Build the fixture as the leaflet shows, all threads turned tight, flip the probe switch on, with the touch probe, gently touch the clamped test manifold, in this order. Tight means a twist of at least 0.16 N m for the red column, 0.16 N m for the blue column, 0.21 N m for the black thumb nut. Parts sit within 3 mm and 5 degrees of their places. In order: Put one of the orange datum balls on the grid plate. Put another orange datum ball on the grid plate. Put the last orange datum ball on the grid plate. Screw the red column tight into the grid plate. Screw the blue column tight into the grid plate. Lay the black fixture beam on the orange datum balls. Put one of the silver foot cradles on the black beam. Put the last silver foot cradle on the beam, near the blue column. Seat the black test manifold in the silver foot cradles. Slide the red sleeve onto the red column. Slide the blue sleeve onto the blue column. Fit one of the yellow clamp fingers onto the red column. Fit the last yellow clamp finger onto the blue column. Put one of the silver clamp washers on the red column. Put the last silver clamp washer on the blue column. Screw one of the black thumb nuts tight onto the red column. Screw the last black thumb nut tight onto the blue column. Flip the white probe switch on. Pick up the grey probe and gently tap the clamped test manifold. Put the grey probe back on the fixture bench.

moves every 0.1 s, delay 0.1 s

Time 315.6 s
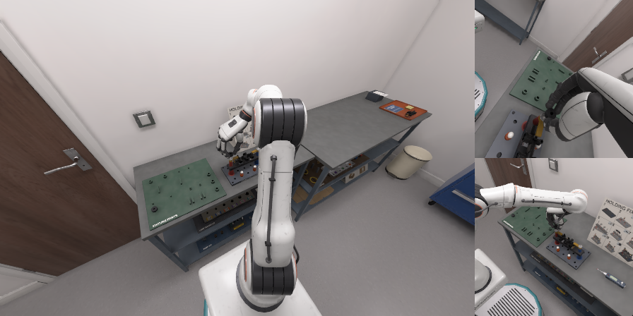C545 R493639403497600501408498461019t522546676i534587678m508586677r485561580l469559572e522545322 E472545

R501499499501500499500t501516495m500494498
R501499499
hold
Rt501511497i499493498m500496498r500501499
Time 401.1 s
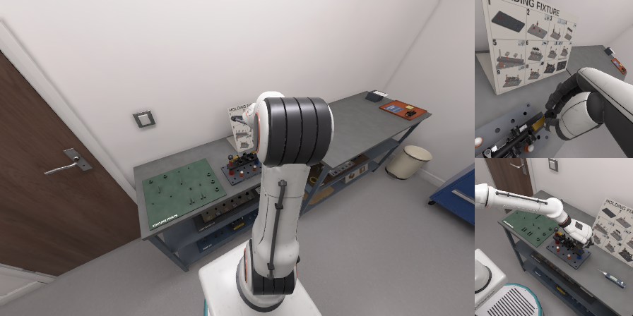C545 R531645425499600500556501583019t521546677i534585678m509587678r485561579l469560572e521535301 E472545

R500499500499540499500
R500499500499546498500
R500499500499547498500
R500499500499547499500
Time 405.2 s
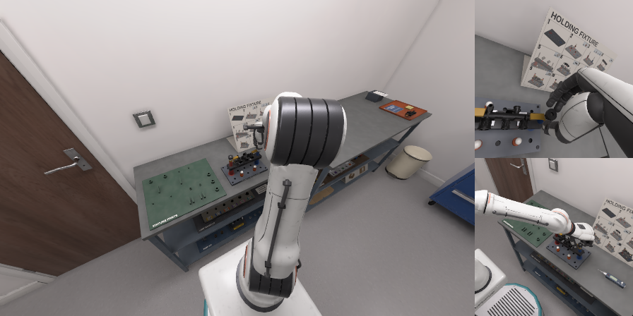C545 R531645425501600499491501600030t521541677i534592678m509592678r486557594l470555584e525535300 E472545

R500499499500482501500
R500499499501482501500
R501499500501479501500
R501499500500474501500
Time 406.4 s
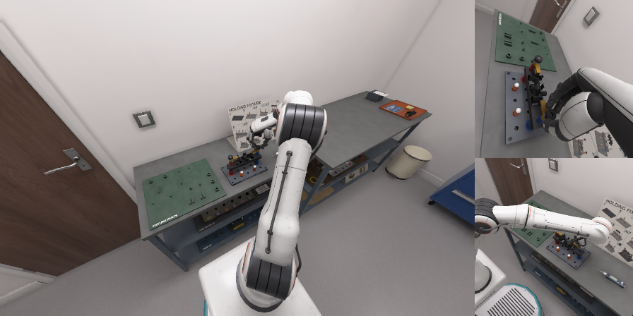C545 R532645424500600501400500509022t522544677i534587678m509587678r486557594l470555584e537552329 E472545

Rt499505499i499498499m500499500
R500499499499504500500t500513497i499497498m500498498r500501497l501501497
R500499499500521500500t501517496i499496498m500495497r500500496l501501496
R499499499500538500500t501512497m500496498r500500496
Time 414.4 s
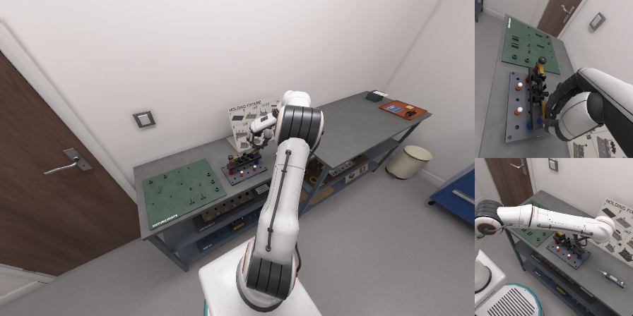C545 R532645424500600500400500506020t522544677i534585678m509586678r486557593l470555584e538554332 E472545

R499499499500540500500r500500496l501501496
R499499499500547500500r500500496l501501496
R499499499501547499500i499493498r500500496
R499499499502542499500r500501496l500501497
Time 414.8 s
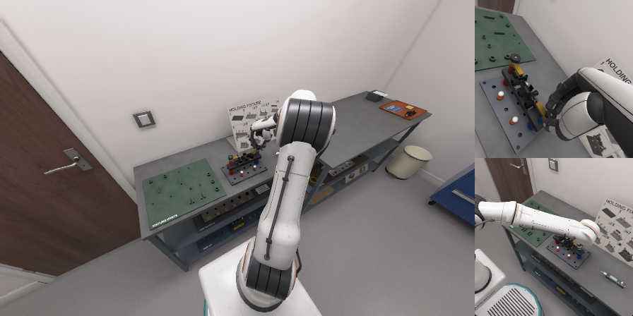C545 R532645425500600498426501567019t521545677i534585678m508586678r486557587l470557578e533542316 E472545

R499499499502537499500r500501496l500501497
R499499499502532499500
R499499499502525498500t502517495r499501496l500501497
R499499499501520498500
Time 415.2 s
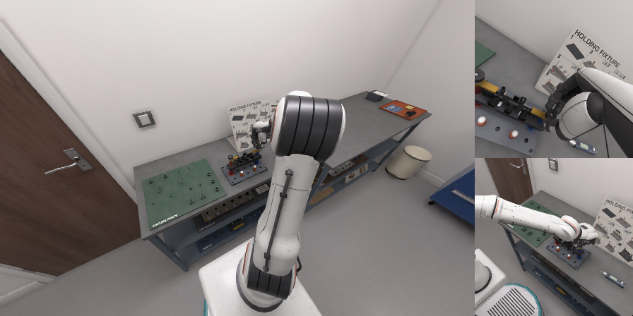C545 R532645425499600499462501593019t521546677i534584678m508586678r486558583l470558575e529537307 E472545

R499499500501518499500
R500499500501518499500r500502498l500501498
R500499500500518499500
R499499500500517499500
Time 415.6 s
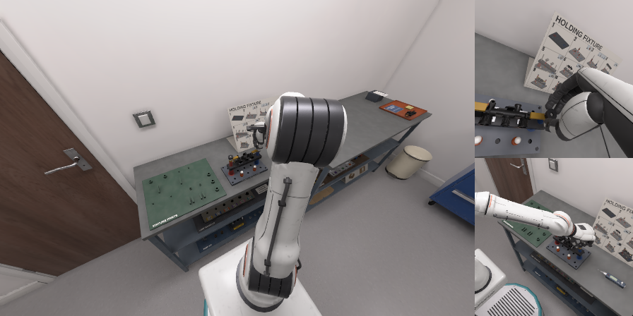C545 R532645425499600500490500600018t521546677i534585678m508586678r486559580l469559573e526535301 E472545

R499499500500517499500
R499499499500516499500
R499499499500516499500
R499499500500516498500
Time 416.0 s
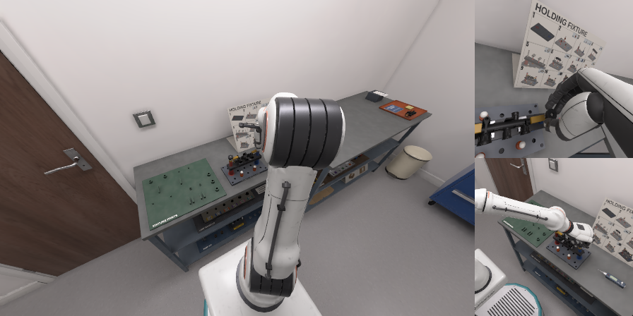C545 R531645425498600500516501599018t521546677i534585678m508587678r486560579l469560572e524535299 E472545

R499499500500517498500
R499499500499519499500t504517495r499501500
R499499499499521499500
R500499499500523499500
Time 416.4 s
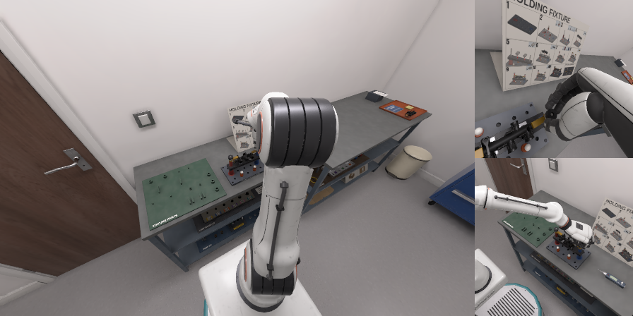C545 R531645425499600500547501589018t521546677i534585678m508587678r486560579l469560572e522535300 E472545

R500499500500525499500
R499499500499533499500i498492497
R500499500499542499500
R500499500499545498500
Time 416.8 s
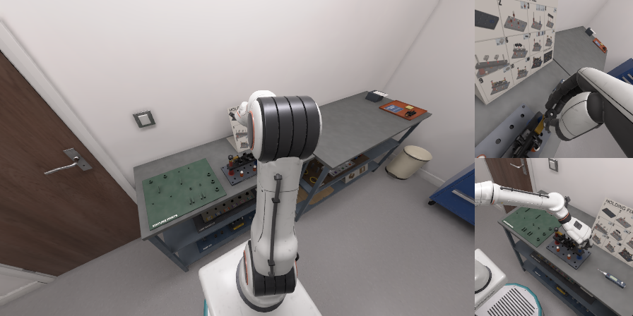C545 R531645425499600501578501562018t521546677i534585678m508587678r485561579l469560572e519537305 E472545

R500499500498546498500
R500499499498547499500
R501499499498548500500
R501499499498547500500
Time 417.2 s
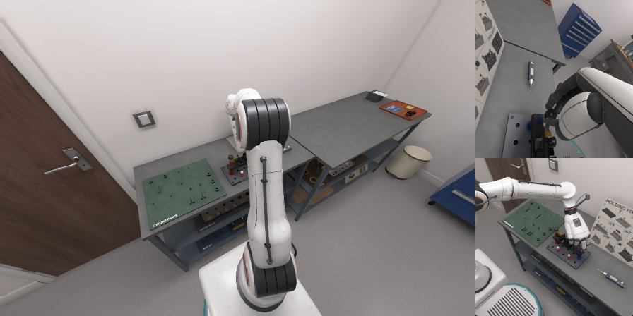C545 R532645425500600501599501486019t522546677i534585678m508587678r485561579l469560572e514548326 E472545

R501499498498547500500
R501499498499546500500
R501499498499544500500
R500499498499532501500
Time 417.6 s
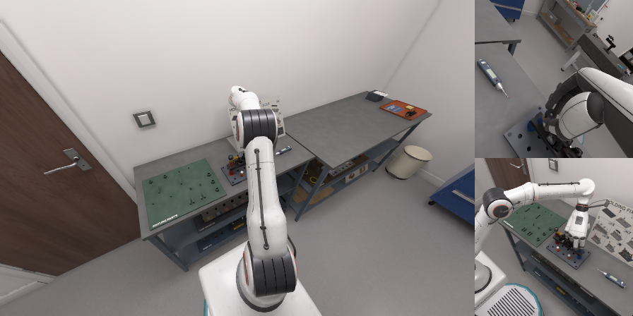C545 R532645424501600501573500432019t523546677i534585678m508586678r485561579l469560572e514560339 E472545

R500499498499515501500
hold
hold
Rt501512497i499494498m500495498
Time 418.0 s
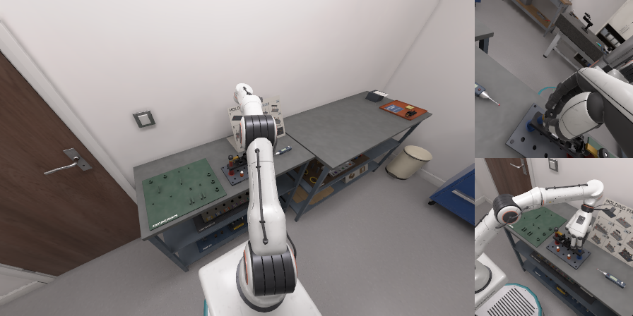C545 R532645425500600500557500418019t522546677i534585678m508586678r485561579l469560572e516568346 E472545

R500498498500501500500t500503499i500498499m500499499
R500498498500502500500t500499500i500501500m500501500
R500498498500499501500t500499500i500502500m500502500
R500498498500482501500t500499500i500502500m500502500
R499499498500465500500t500498500i500503500m500503500
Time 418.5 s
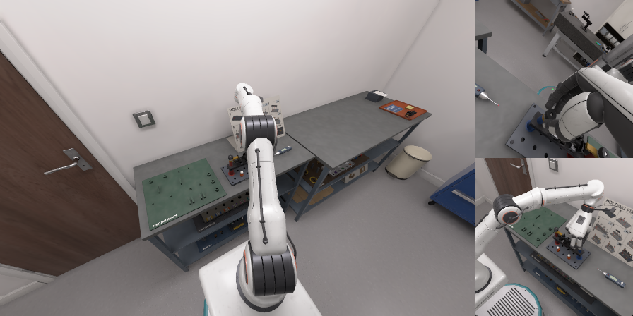C545 R532645425500600501557500418022t522544677i534586678m508588678r485561579l469560572e516568346 E472545

R498498498500457500500t500497499i500505500m500504500r500499502l500499502
R499498499500454500500t499497499r500499505l501498505
R499498499501453500500t499499500r500498505l502496506
R498498498501452500500r500498509l501499506
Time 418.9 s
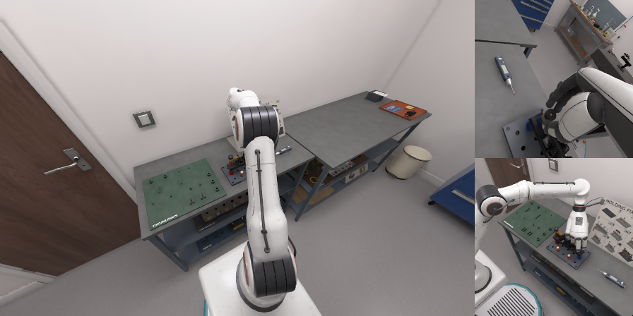C545 R532645425499600499596500473030t522540676i534592678m508592678r486559583l469558575e514550329 E472545

R498498498501452500500r500499506l500499503
R499498498501452500500r500500505l500500502
R500499498501452501500r500500503l500500502
R500498498502453501500r500500503l501500502
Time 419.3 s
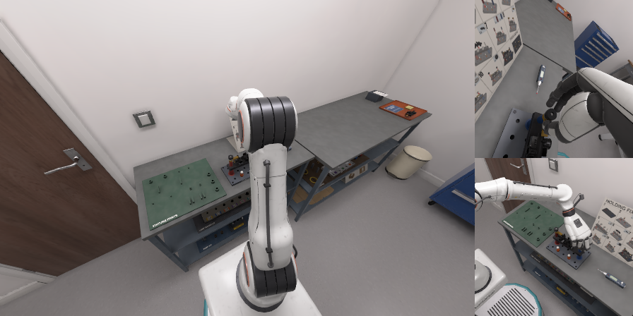C545 R532645425500600498593500536030t522541677i534592678m508592678r486558590l469556580e516541315 E472545

R500498498502460501500l501500502
R500498498502469501500r500499502l501500502
R500499499502475501500l500500502
R500498499501476501500
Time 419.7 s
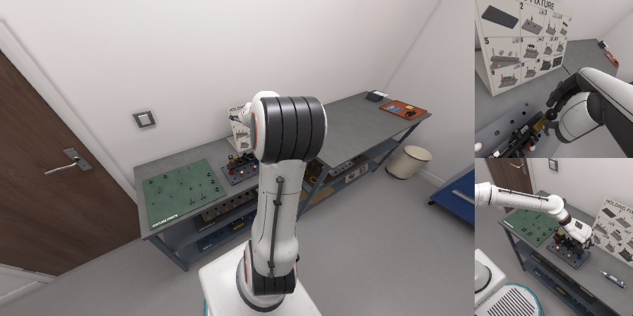C545 R531645425500600499556501583030t521541677i534592678m508592678r486558593l470556582e521536302 E472545

R501498499501478501500l501499502
R502498499501482501500l501499501
R502499499501484501500
R501499499501484501500
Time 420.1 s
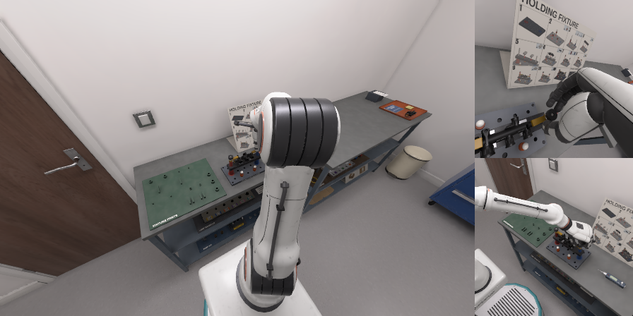C545 R531645425500600499523501597030t521541677i534592678m508592678r486557594l470555584e523535299 E472545

R501499499501484501500
R501499500500484501500
R501499500500483501500
R501500499500482501500
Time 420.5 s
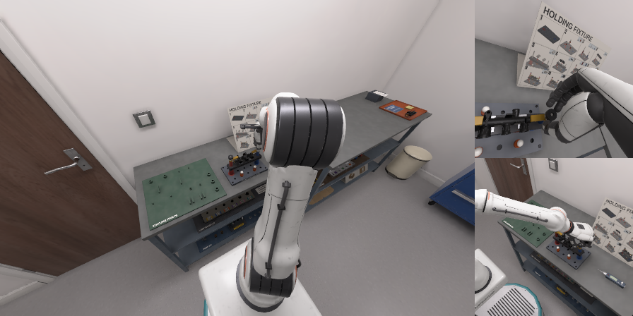C545 R531645425501600499498501600030t521541677i534592678m508592678r486557594l470555584e525535301 E472545

R500500499501482501500
R500499500501482501500
R500499499500482501500
R501499499500479501500
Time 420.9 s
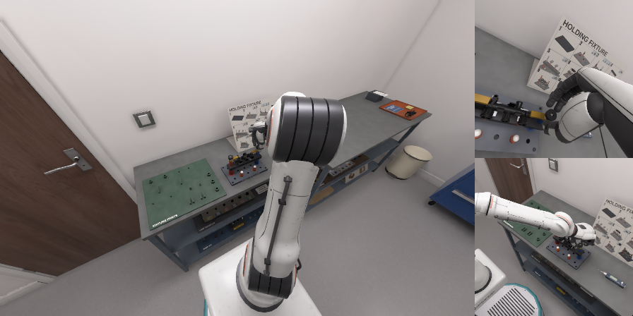C545 R531645425501600500474500597030t521541677i534592678m508592678r486557594l470555584e527536303 E472545

R500499500500474501500
R500500500500470501500
R500500499500466501500
R501499499499459502500
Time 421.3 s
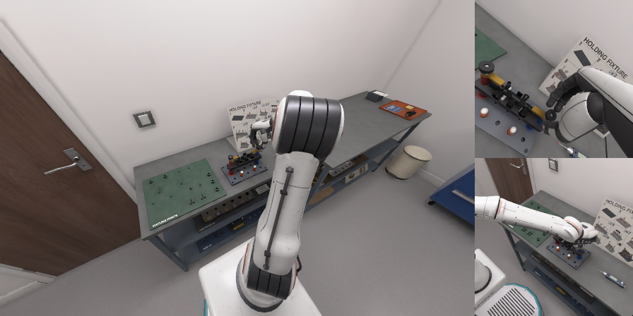C545 R531645425501600500440501580030t522541677i534592678m508592678r486557594l470555584e531539310 E472545

R501499500499454502500t500506500i500496500m501496500
R501500500499452501500i500495500m501495500
R500501499498460501500t500506500m500495500
R500500499498478501500t499500499i500495500m500495500
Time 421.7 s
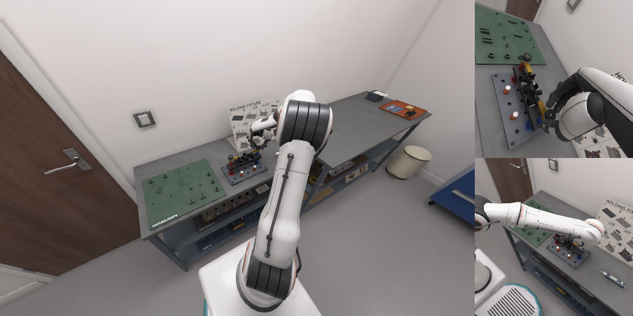C545 R532645424501600502402501518023t522544677i534588678m509588678r486557594l470555584e537552329 E472545

R500500499498492501500i500495500m499500500
R499500499i500498500
R499500499499506500500t500509498i499499499m500498498r500500499
R500499499500525500500t501514497i499498498m500495498r500500496l501500496
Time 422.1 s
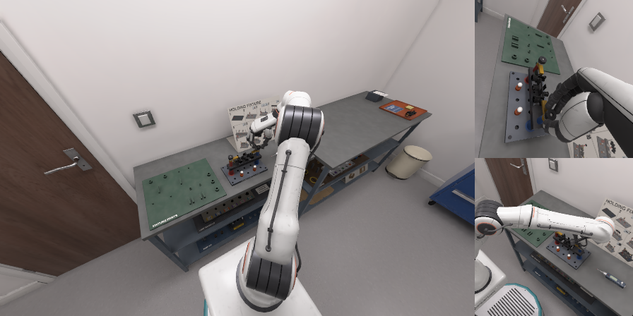C545 R532645424500600500400500505022t522543677i534585678m508587678r486557594l470555584e538554332 E472545

R500499499500541500500i499498499
R499498498501547500500i499496499m500495499r500500496l501501496
R498498499501546499500t501513497i499494499m500494498r500500496l501501496
R498498499502541499500t502514496i499494498r500500496
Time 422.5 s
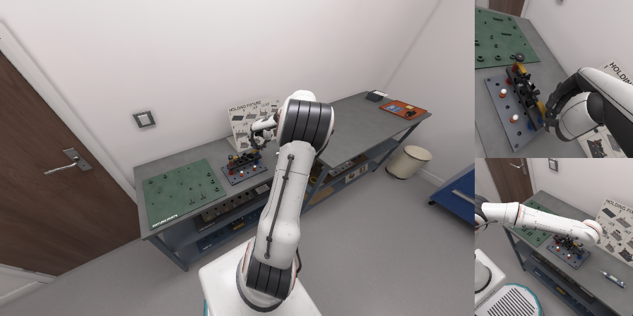C545 R532646425500600498421501561020t521546676i534586678m509586678r486556589l470556580e533542316 E472545

R498499499502537499500t502516496i499494498m500493497r500501496l500501497
R499499499502532499500r500501496l500501497
R499498499502524499500r500501496l500501497
R499498499501520499500t503516496r500501496l500501497
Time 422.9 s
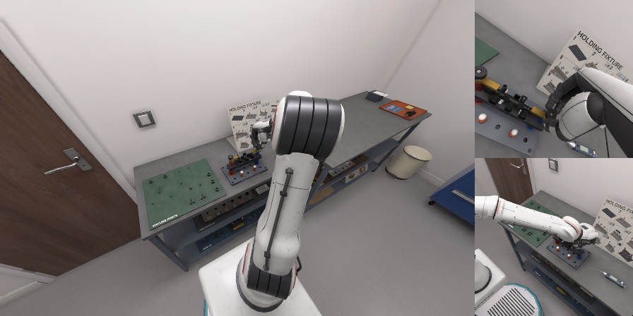C545 R532646425499600499459501591019t521545677i534585678m509586677r486557585l470557576e529537307 E472545

R499499499500519499500
R499499499501518498500r499502498l500501498
R498499500501518498500
R498499500500517499500
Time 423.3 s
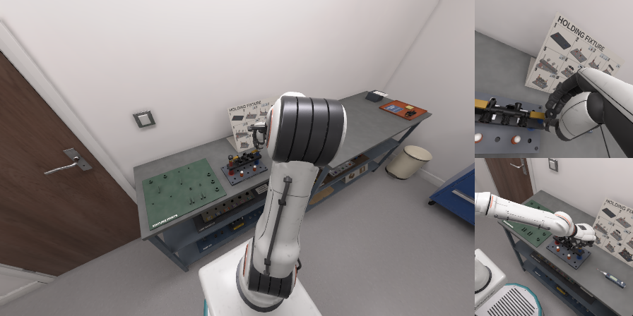C545 R532645425499600499491500600019t522546677i534586678m509586677r486559581l469559573e526535301 E472545

R498499500500516500500r500502499l500501499
R498499500500516499500
R498499500500516499500
R498499500500516499500
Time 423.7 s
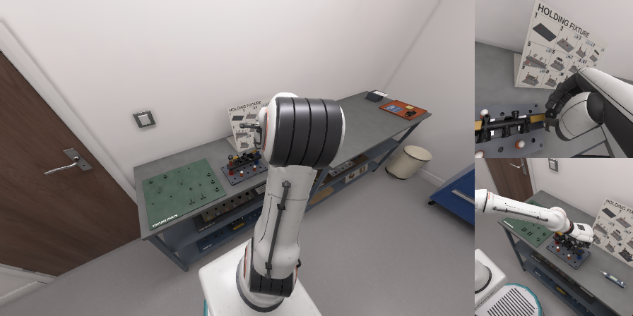C545 R532645425499600499513501599019t521546677i534586678m509586677r486560580l469560572e524535300 E472545

R498499499500517499500
R498499500500519499500
R498499500500521499500
R499499500500522499500t505515496i498493498m499492497r499501499
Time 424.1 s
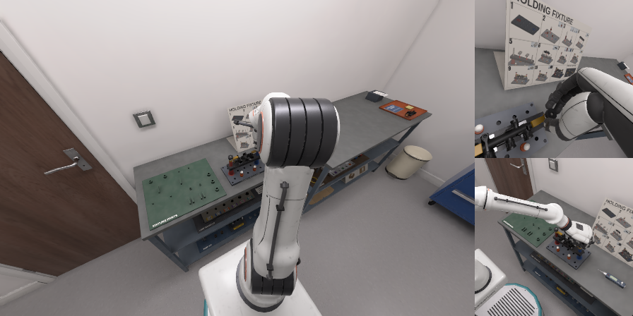C545 R531645425499600500539501592019t521546677i534586678m509587678r486561580l469560572e522535300 E472545

R499499500500525499500
R499499500499533499500
R499499500499542498500
R499499500499546498500
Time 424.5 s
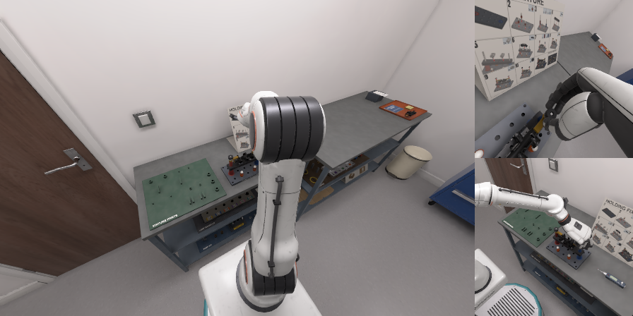C545 R532645425498600500573501569019t523546677i534586678m508586677r485561579l468560572e519537305 E472545

R500499500499546499500
R500498500499547499500
R500498500498547499500
R501499500498547499500t501515496
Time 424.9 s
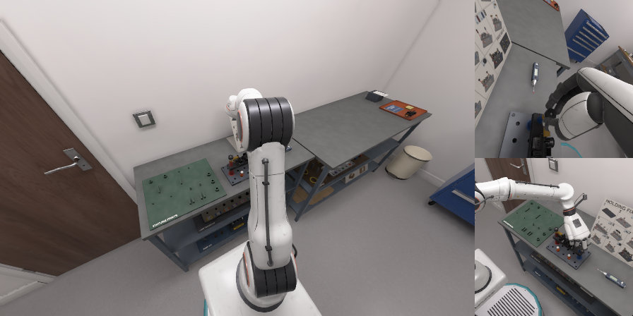C545 R532645425500600502600500495019t524546677i534587678m508586678r485561579l468560572e514548326 E472545

R501499499498546500500
R501498499499545500500
R501499499499544500500
R501499498499532500500
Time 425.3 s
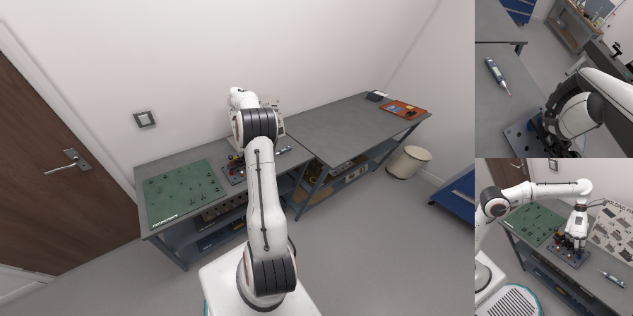C545 R532645424500600501578500438019t523546677i534586678m508586677r485561579l468560572e514560340 E472545

R501499498499515501500
hold
hold
R500498498500500500500t501511497i499495498m500495498
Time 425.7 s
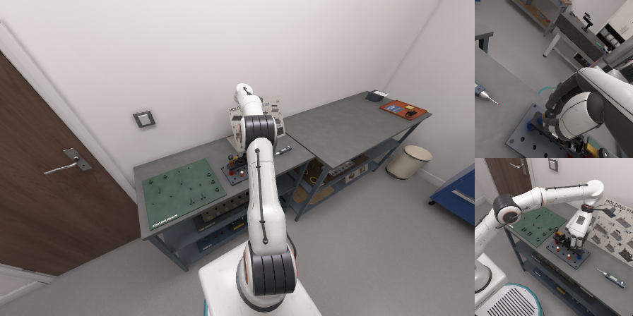C545 R532646424500600500557500418019t523546677i534586678m508586677r485561579l468560572e516568346 E472545

R500498498500501500500t500503499i500499499m500499499
R500498498500502500500t500499500i500501500m500501500
R500498498500499500500t500499500i500501500m500502500
R500499498500482500500t500499500i500502500m500502500
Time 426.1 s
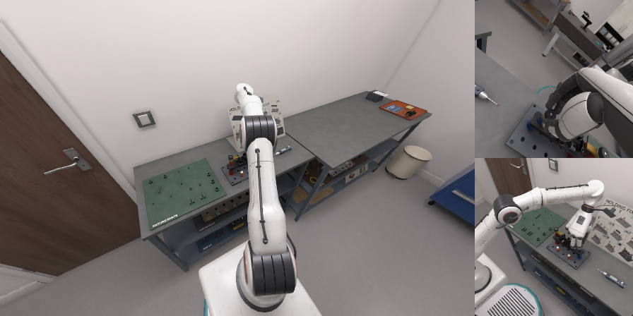C545 R532645424500600500556500417022t523544677i534587678m508587678r485561579l468560572e516568347 E472545

R500499498500465500500t500498500i500503500m500503500
R499498498500456500500t500496499i500504500m500504500r500499502l500499502
R499498499500454500500t499497499r500498506l500499504
R498498499501453500500i500502500m501502500r501495507l501497508
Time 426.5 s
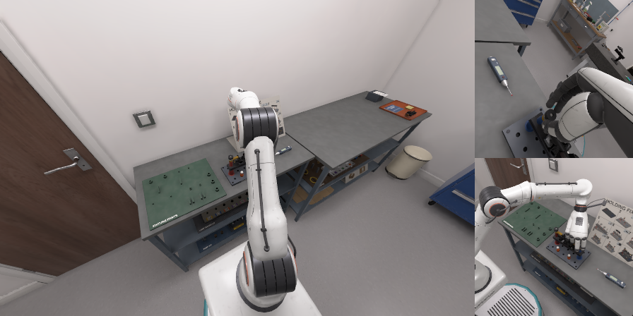C545 R532646425500600499590500457029t523541677i534590678m508590678r485560580l468559573e514558337 E472545

R498498499501453500500t499500500r500498508l502497508
R499498498501452500500t499501500
R499498498501452501500r500501505
R499498498502453501500r500500503l500500503
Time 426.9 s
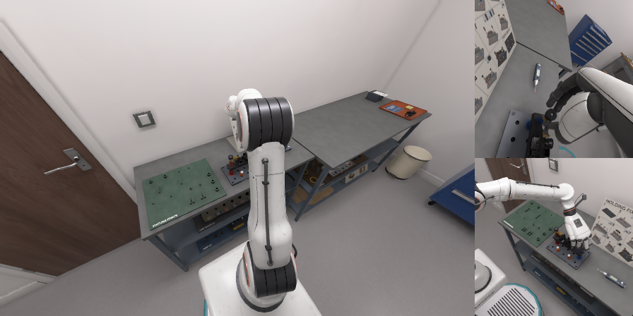C545 R532646425500600498593501536030t522540676i534592678m509592678r486558590l470556582e516541315 E472545

R499498498502453501500r500500503
R500498498502459501500r500500502
R501498498502469501500r500500502l501499501
R500499499502475501500
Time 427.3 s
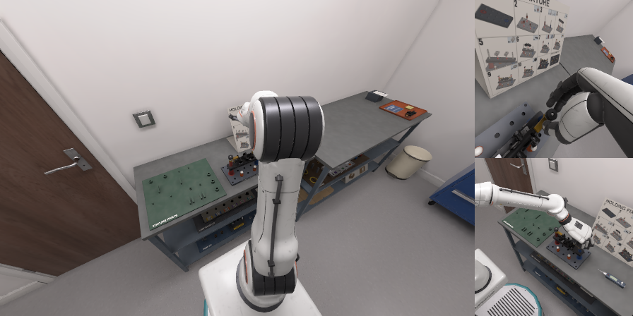C545 R531646425500600499560501580030t521540676i534592678m509592678r486558593l469556584e520536304 E472545

R500498499501477501500
R501498499501478501500
R502498499501481501500
R502499499501484501500
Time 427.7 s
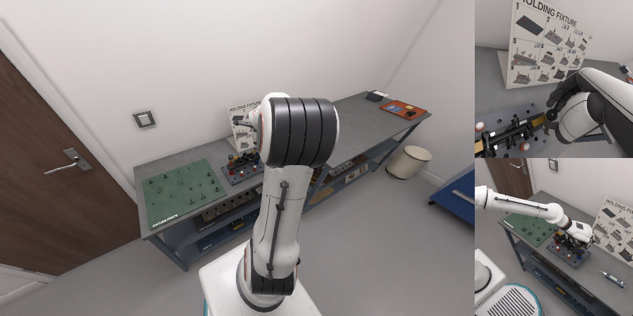C545 R531645425500600499529501596030t521541676i534592678m509592678r486557594l470555585e522535300 E472545

R501499499501484501500
R501499499501484501500
R501499500500484501500
R501499500500483501500
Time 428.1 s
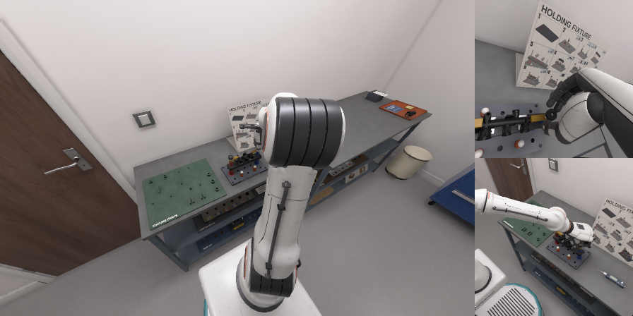C545 R531645425500600499501501600030t521540676i534592678m509592678r486557594l470555585e525535300 E472545

R500499499500482501500
R500499499501482501500
R501499500501482501500
R500500500500482501500
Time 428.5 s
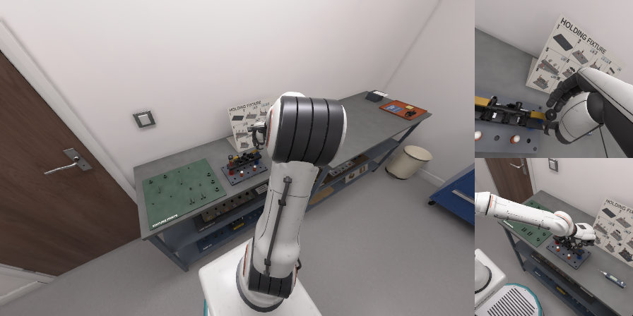C545 R531645425501600500477500597030t521541676i534592678m509592678r486557594l470555585e526536302 E472545

R500499499500480501500
R500499499500474501500
R501499499500470501500
R501500500500466502500
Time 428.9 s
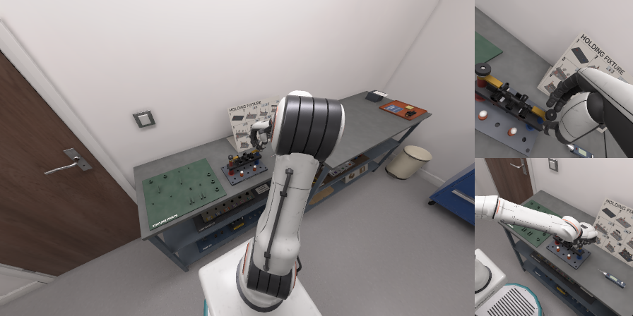C545 R531645425501600500445501583030t521541676i534592678m509592678r486557594l470555585e530538307 E472545

R500500500499460502500
R500500500499454501500t500504500i500496500m500496500
R501500499499452501500
R501500499498459501500t500504500i500496500m500496500
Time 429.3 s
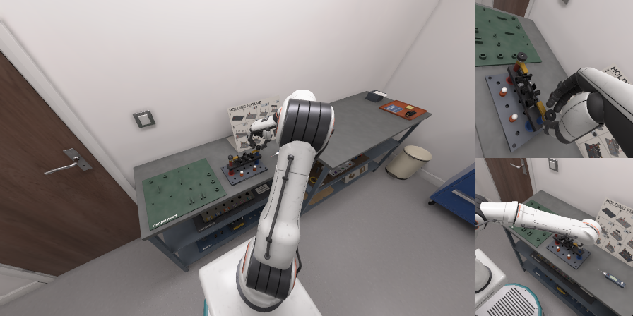C545 R532645425501600501406501535027t522542676i534590678m509590678r486557594l470555585e535546321 E472545

R500500499498477501500t500498500i500496500m500495500
R499500499498493501500i500496500
R500499498499498501500i500495500m499500500
R500500499499498500500i500495500m500501500
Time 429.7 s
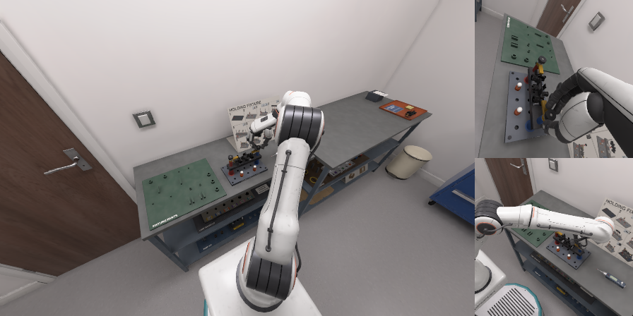C545 R532646424500600500400500505023t522541677i534585678m509585678r486557594l470555585e538554332 E472545

Rt500510498i499496499m500496498r500500499l500501499
R500499499500506500500t502522494i498491496m500489496r500500496l501501497
R501499498500525500500t502528491i497488495m499486494l501501496
R500498498500541500500t502522493i498489496m499489496r500500496l501501496
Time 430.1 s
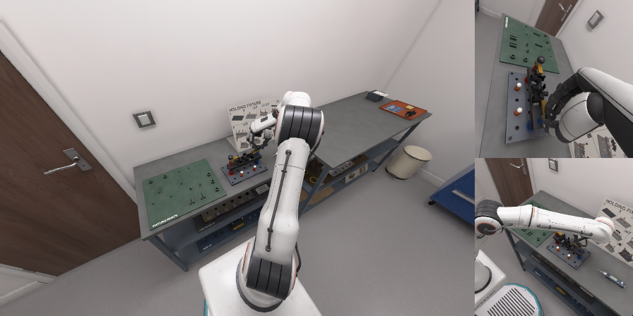C545 R532646424500600499402500520018t521544676i534584678m509584677r486557591l470556582e537551329 E472545

R499498498501547499500t502524492i498488495m499488495r500500496l501501496
R499498499501546499500t503527491i497486495m499487494r500500496
R499498498502541499500t503529490m499486494r500501496l500501497
R500498498502537499500r500501496l500501497
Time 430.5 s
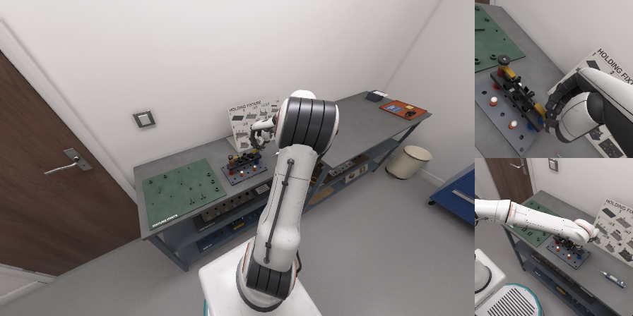C545 R532646425499600498431501572018t521545676i534583677m508584677r486557587l470557578e534542316 E472545

R500498498502532499500m500486494r500501496l500501497
R499498499501525499500r500501496l500501497
R499498499501520498500
R499498499501519498500r499501497l500501498
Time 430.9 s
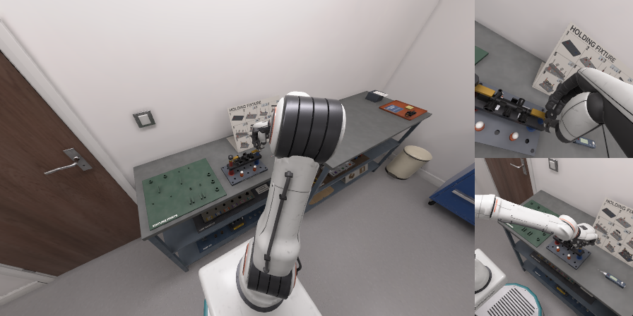C545 R532646425499600499469501595018t521545676i533584678m508584677r486559582l469559574e529537305 E472545

R499498498500519499500
R499498499500518499500r499502498
R499498499500517499500
R499498498500516499500
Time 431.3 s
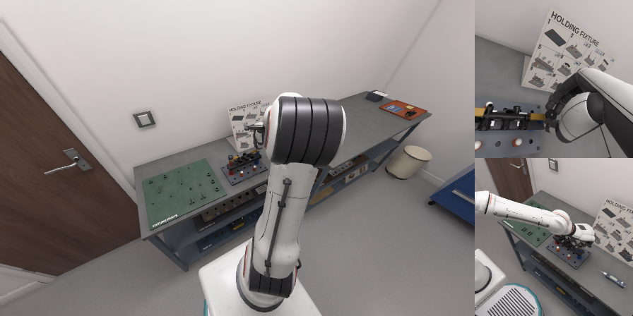C545 R531646425499600499497501600018t520545676i533584678m508584677r485560580l469559573e526535301 E472545

R499498499500516499500
R499498499500516499500
R499498499500516499500
R499498498500517499500
